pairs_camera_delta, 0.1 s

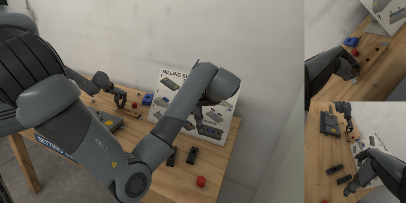R 147 74 726, -1 87 49, -32 -47 82, 96, tips 17 -13 122, 29 106 123, 6 107 125, -18 107 121. L -185 25 1166, -2 87 50, -71 34 -62, 5, tips 16 -35 124, 24 -54 125, 6 -57 125, -13 -40 66. Base. Camera 637, 2 -87 -49

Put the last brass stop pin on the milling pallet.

R: position x=+0 y=+0 z=+0 thumb thumb_x=+0 thumb_y=+0 thumb_z=+0 ring ring_x=+0 ring_y=+0 ring_z=+0 | L: position x=+0 y=-6 z=-3 grip=-4 thumb thumb_x=+1 thumb_y=-8 thumb_z=-3 index index_x=+0 index_y=+4 index_z=-2 middle middle_x=+0 middle_y=+3 middle_z=-2 ring ring_x=+0 ring_y=+0 ring_z=-3
